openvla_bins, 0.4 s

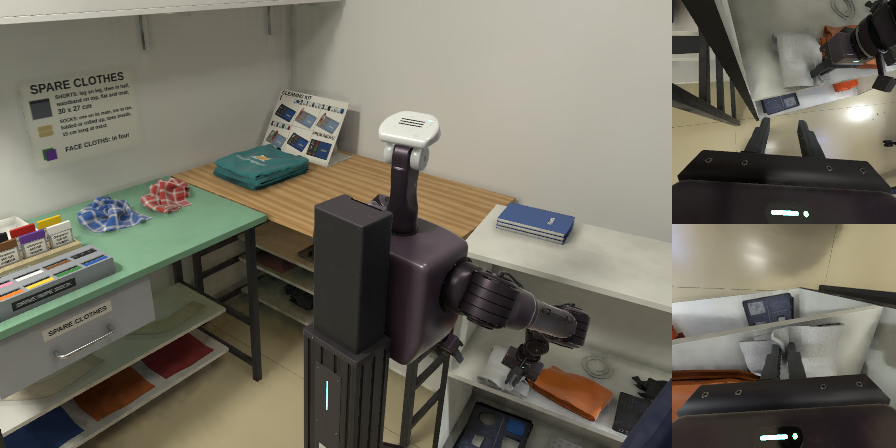R 557 502 1777, -17 76 63, -83 -45 32, 10. L 356 399 1696, 48 63 61, 62 25 -74, 39. Base. Camera 1661, 2 -90 -43

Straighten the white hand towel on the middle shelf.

129 125 126 128 128 128 12 128 128 128 128 128 128 91 128 128 128
